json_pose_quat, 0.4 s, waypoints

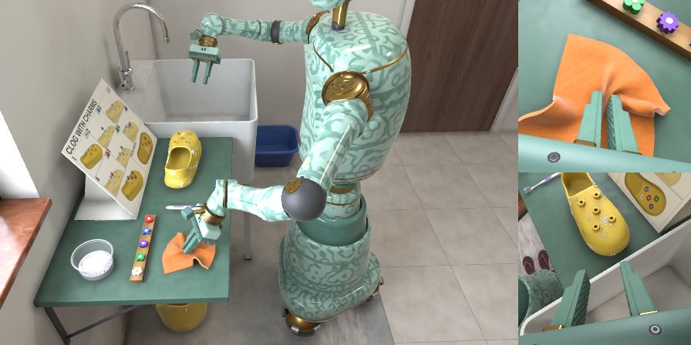R 507 -248 213, 22 64 -74, 95 -32 0, 35. L 494 382 19, 55 19 -81, 34 -94 1, 8. Base. Camera 303 1149 939, -1 -77 -64, -100 1 0
{"right": {"position": [0.507, -0.248, 0.213], "rotation": [0.208, -0.758, -0.544, -0.294], "gripper": 0.035}, "left": {"position": [0.494, 0.382, 0.019], "rotation": [0.048, -0.938, -0.164, -0.302], "gripper": 0.008}, "base": [0.000, 0.000, 0.000]}

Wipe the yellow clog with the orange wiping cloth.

{"left": {"position": [0.494, 0.382, 0.047], "rotation": [0.048, -0.938, -0.164, -0.301]}}
